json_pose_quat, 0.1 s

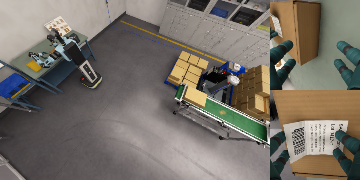R 493 -13 913, -10 0 -99, 99 -6 -10, 77, tips 19 -52 128, 19 41 131, -19 41 131, -19 -52 128. L 521 239 911, 0 -72 -69, 0 69 -72, 71, tips 19 44 131, 19 -44 131, -19 -44 131, -19 44 131. Base. Camera -1571 559 2295, 18 -38 -91, -86 -51 4
{"right": {"position": [0.493, -0.013, 0.913], "rotation": [0.036, -0.727, -0.685, 0.035], "gripper": 0.077, "thumb": [0.019, -0.052, 0.128], "index": [0.019, 0.041, 0.131], "middle": [-0.019, 0.041, 0.131], "ring": [-0.019, -0.052, 0.128]}, "left": {"position": [0.521, 0.239, 0.911], "rotation": [0.001, -0.001, -0.920, 0.392], "gripper": 0.071, "thumb": [0.019, 0.044, 0.131], "index": [0.019, -0.044, 0.131], "middle": [-0.019, -0.044, 0.131], "ring": [-0.019, 0.044, 0.131]}, "base": [0.000, 0.000, 0.000]}

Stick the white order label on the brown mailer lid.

{"right": {"position": [0.498, -0.013, 0.912], "rotation": [0.046, -0.726, -0.684, 0.042], "gripper": 0.089, "thumb": [0.019, -0.063, 0.125], "index": [0.019, 0.044, 0.131], "middle": [-0.019, 0.044, 0.131], "ring": [-0.019, -0.063, 0.125]}, "left": {"thumb": [0.019, 0.044, 0.130]}}
